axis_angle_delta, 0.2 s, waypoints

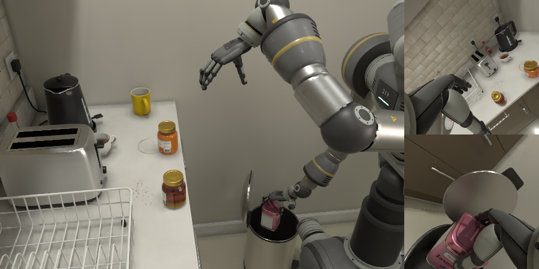R 283 -367 469, 8 -7 -99, 75 -66 10, 77, tips 13 -4 104, 18 88 104, 3 82 105, -11 82 103, -23 79 90. L 601 -6 1290, 0 0 -100, -100 0 0, 81, tips 13 10 103, 18 -89 104, 3 -90 105, -11 -90 102, -24 -88 86. Camera 756 782 1663, -11 -83 -55, -99 13 0

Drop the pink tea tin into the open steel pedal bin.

right position: 0.1 -0.1 0.0; rotation: 0.00 0.00 1.00 2.0; gripper: 6.2; thumb: -0.3 3.7 -0.3; index: -0.1 -3.4 0.3; middle: 0.0 -2.2 -0.3; ring: 0.1 -1.0 0.1; little: 0.3 -0.2 0.1
left position: -0.1 0.0 0.0
